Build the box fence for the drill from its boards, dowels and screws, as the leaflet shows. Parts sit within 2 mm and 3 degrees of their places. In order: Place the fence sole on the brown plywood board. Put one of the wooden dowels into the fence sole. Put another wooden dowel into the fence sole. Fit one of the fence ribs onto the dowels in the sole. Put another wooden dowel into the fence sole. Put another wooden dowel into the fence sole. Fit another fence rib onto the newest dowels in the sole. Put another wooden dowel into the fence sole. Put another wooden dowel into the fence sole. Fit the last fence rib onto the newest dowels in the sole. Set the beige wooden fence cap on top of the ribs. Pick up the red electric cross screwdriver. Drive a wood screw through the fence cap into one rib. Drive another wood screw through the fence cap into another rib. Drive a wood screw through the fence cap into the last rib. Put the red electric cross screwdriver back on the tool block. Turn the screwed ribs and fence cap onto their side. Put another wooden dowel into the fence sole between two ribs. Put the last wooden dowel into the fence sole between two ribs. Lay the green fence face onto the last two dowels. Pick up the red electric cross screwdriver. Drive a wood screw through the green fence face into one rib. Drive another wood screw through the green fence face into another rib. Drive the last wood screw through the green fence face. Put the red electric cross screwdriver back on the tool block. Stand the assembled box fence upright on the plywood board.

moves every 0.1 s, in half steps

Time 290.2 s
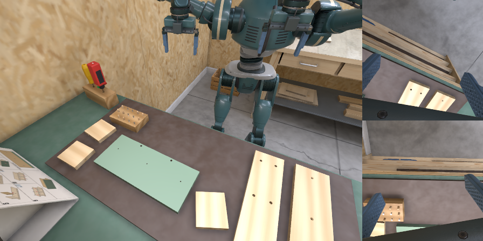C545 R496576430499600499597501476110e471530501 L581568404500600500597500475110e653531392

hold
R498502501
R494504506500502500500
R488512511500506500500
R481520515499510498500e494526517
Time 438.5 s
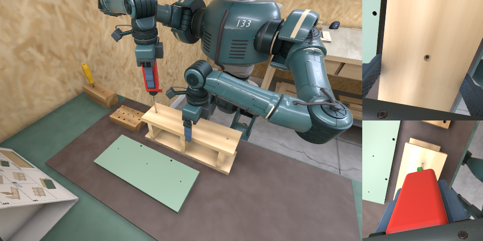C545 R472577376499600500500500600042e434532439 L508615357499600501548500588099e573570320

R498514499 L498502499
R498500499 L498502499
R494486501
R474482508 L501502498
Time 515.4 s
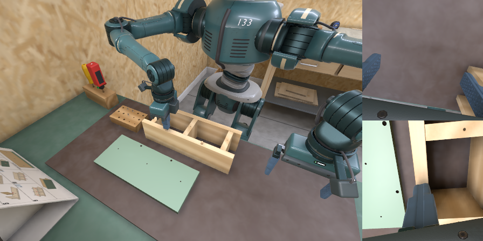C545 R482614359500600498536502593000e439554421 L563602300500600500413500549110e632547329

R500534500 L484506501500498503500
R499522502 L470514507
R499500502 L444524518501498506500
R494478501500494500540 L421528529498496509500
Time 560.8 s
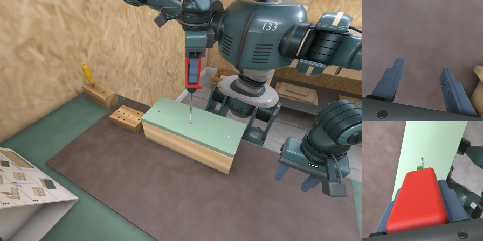C545 R505565363498600500502500600042e460520421 L565609304500600500413500549050e640547315

R497514500
R500516500
R500514500
R500514500
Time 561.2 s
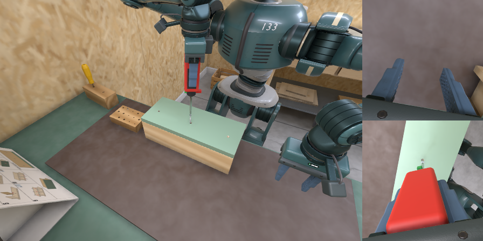C545 R504568363498600500502500600042e460522421 L565609304500600500413500549050e640547315

R500514500
R500516500
R500514500
R500512500
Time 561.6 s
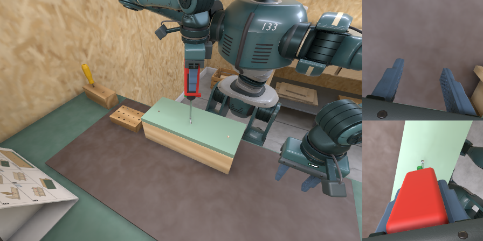C545 R504572363498600500502500600042e459523421 L565609304500600500413500549050e640547315

R499508502
R499508502
R500508500
R500510500
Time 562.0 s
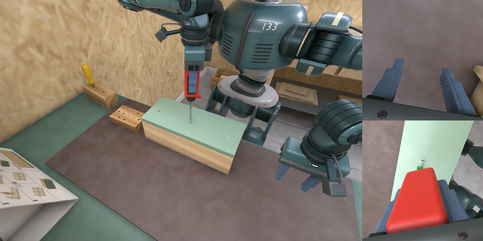C545 R504573363498600500502500600042e458524421 L565609304500600500413500549050e640547315

R500514500
R499518502
R499520502
R497524500
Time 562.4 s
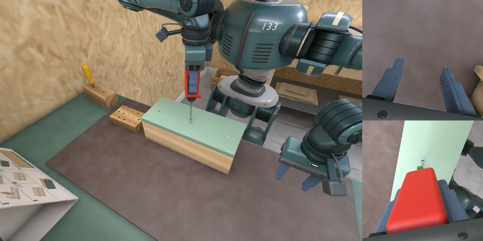C545 R505573363498600499502501600042e458524421 L565609304500600500413500549050e640547315

R497526500
R497526500
hold
R497526500
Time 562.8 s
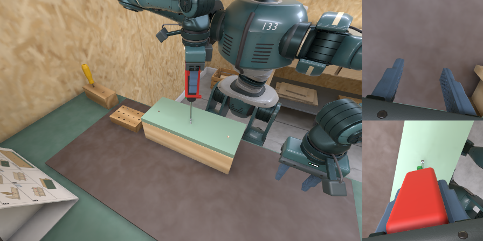C545 R505573363498600499502501600042e458524421 L565609304500600500413500549050e640547315

R497526500
hold
R496526499
hold
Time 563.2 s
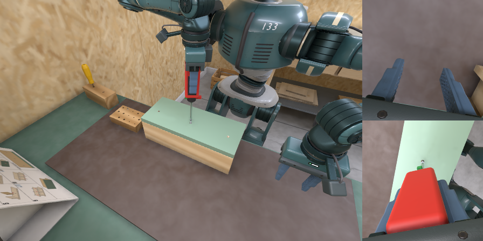C545 R505574363498600499501501600042e458525421 L565609304500600500413500549050e640547315

R497526500
hold
hold
hold
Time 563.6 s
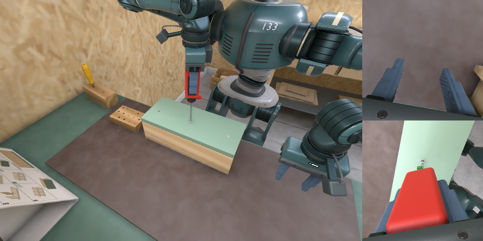C545 R505574363498600499501501600042e458525421 L565609304500600500413500549050e640547315

R496524499
R496524499
R497524500
R497524500
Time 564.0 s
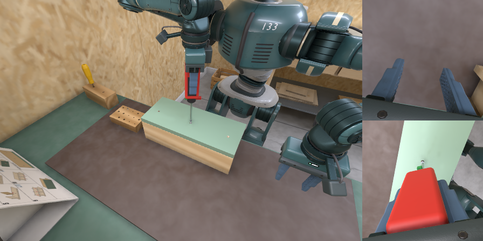C545 R505575363498600499501501600042e458525421 L565609304500600500413500549050e640547315

hold
R497524500
hold
hold
